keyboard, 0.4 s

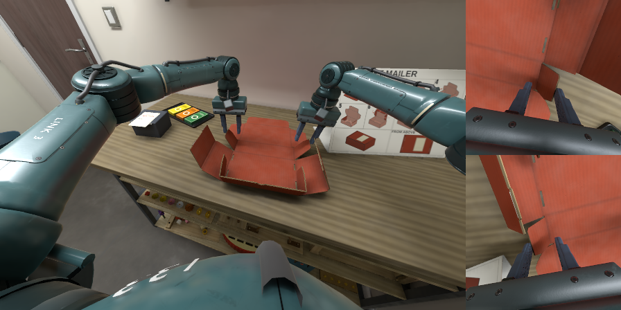R 254 323 446, -7 100 3, -97 -8 22, 42. L -3 323 503, 7 100 -1, -97 7 22, 43. Base. Head 12 42. Camera 400, 0 67 74, 100 0 0

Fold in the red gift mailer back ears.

R> a46 r8 w10 i3 j12 x1 L> d46 r8 s10 k3 l12 x1
